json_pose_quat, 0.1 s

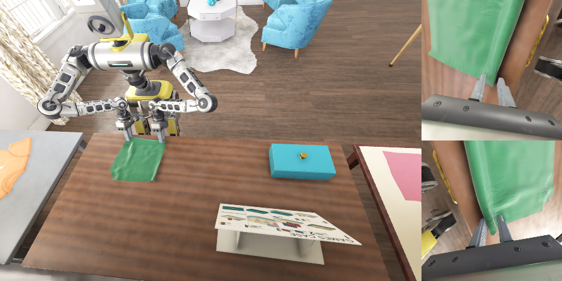R 274 -60 808, 43 -1 -90, 90 -2 43, 23. L 278 138 809, 43 0 -90, -90 2 -43, 26. Base. Camera 879 511 1674, -57 -9 -82, -7 100 -6
{"right": {"position": [0.274, -0.060, 0.808], "rotation": [0.159, 0.697, 0.682, 0.156], "gripper": 0.023}, "left": {"position": [0.278, 0.138, 0.809], "rotation": [0.158, -0.682, 0.697, -0.156], "gripper": 0.026}, "base": [0.000, 0.000, 0.000]}

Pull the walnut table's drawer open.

{"right": {"position": [0.265, -0.060, 0.821], "rotation": [0.113, 0.705, 0.692, 0.106]}, "left": {"position": [0.270, 0.138, 0.821], "rotation": [0.109, -0.691, 0.706, -0.111], "gripper": 0.027}}
